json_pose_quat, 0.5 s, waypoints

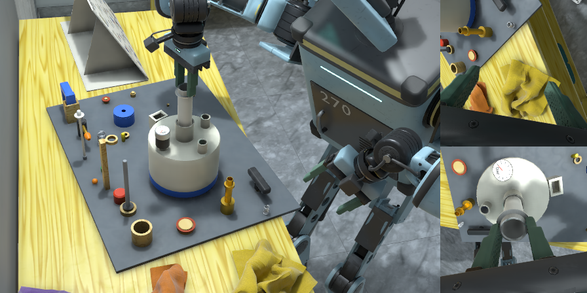R 404 -277 1117, 1 0 -100, -7 -100 0, 34. L 343 112 1031, 16 -50 -85, -27 81 -53, 90. Base. Camera 1127 541 1911, -54 -52 -67, -73 68 6
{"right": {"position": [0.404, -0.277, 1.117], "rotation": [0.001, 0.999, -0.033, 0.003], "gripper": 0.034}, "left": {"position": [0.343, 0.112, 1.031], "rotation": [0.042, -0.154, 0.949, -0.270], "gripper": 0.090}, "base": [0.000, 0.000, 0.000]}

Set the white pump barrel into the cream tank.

{"right": {"position": [0.404, -0.277, 1.043], "rotation": [-0.002, 0.999, -0.037, 0.003], "gripper": 0.000}, "left": {"rotation": [0.047, -0.153, 0.949, -0.272]}}
